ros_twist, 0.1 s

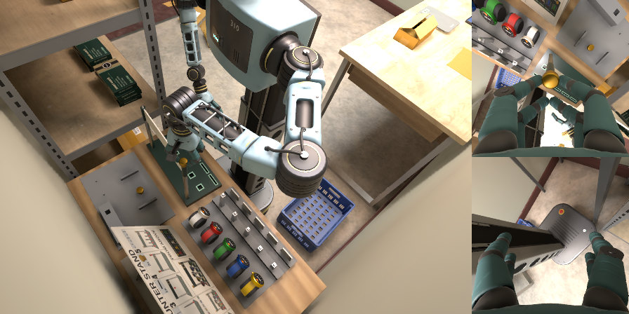R 63 -168 762, 6 61 -79, 63 -64 -45, 112, tips 19 -66 131, 19 66 131, -19 66 131, -19 -66 131. L 357 159 1131, 0 0 -100, 60 -80 0, 20, tips 19 18 131, 19 -18 131, -19 -9 128, -19 6 128. Base. Camera 555 580 1880, -36 -39 -85, -82 57 9

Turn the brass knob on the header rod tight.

right_twist: {linear: {x: 0.000, y: 0.000, z: 0.000}, angular: {x: 0.00, y: 0.00, z: 0.00}}
right_gripper: {position: 0.112}
right_thumb: {thumb_x: 0.000, thumb_y: 0.000, thumb_z: 0.000}
right_index: {index_x: 0.000, index_y: 0.000, index_z: 0.000}
right_middle: {middle_x: 0.000, middle_y: 0.000, middle_z: 0.000}
right_ring: {ring_x: 0.000, ring_y: 0.000, ring_z: 0.000}
left_twist: {linear: {x: 0.000, y: 0.000, z: 0.000}, angular: {x: 0.00, y: 0.00, z: 0.00}}
left_gripper: {position: 0.005}
left_thumb: {thumb_x: 0.000, thumb_y: 0.000, thumb_z: 0.000}
left_index: {index_x: 0.000, index_y: 0.014, index_z: -0.009}
left_middle: {middle_x: 0.000, middle_y: 0.010, middle_z: -0.005}
left_ring: {ring_x: 0.000, ring_y: -0.011, ring_z: -0.005}
cmd_vel: {linear: {x: 0.000, y: 0.000}, angular: {z: 0.00}}
